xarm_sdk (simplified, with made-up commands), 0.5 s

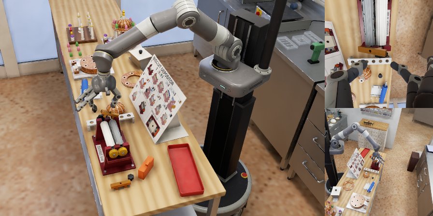R 651 -239 201, 5 -2 -100, 89 -45 5, 64, tips 0 -44 176, 30 124 157, 0 43 178, -30 125 157. Base. Camera 1413 928 1333, -54 -55 -64, -74 67 5
arm.set_servo_cartesian([650.7, -239.0, 201.1, 177.0, 0.0, 63.4])
arm.set_gripper_position(359)
arm.move_thumb(0.0, -44.5, 175.7)
arm.move_index(30.3, 124.4, 156.8)
arm.move_middle(0.0, 43.2, 178.2)
arm.move_ring(-30.3, 124.7, 157.0)
base.move(0.0, 0.0, 0.0)

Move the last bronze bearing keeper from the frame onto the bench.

arm.set_servo_cartesian([636.6, -204.9, 205.5, 159.7, 0.6, 63.7])
arm.set_gripper_position(603)
arm.move_thumb(0.0, -66.9, 175.8)
arm.move_index(30.3, 124.5, 156.7)
arm.move_middle(0.0, 64.8, 178.3)
arm.move_ring(-30.3, 124.6, 157.1)
